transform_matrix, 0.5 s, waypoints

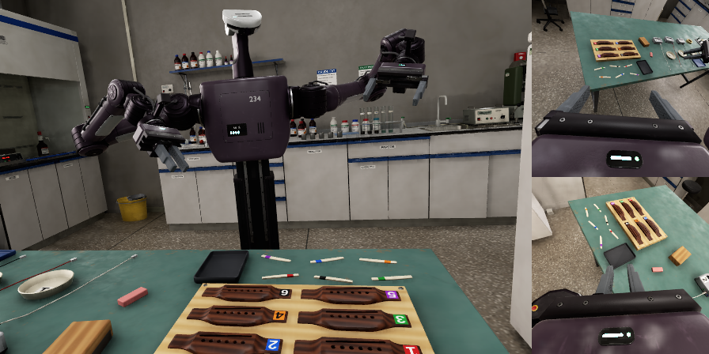R 457 -158 210, 56 51 -65, 78 -59 21, 24. L 378 375 327, 61 -54 -58, -55 -81 18, 110. Camera 1221 40 314, -98 1 -19, 2 100 -8
right matrix: 0.279 0.780 0.560 0.457 0.626 -0.590 0.511 -0.158 0.729 0.208 -0.653 0.210; gripper: 0.024
left matrix: 0.570 -0.552 0.609 0.378 -0.210 -0.814 -0.541 0.375 0.794 0.181 -0.580 0.327; gripper: 0.110

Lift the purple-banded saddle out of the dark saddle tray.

right matrix: 0.485 0.828 0.282 0.528 0.750 -0.559 0.352 0.000 0.449 0.040 -0.893 0.107
left matrix: 0.569 -0.552 0.609 0.378 -0.210 -0.814 -0.542 0.376 0.795 0.180 -0.580 0.326
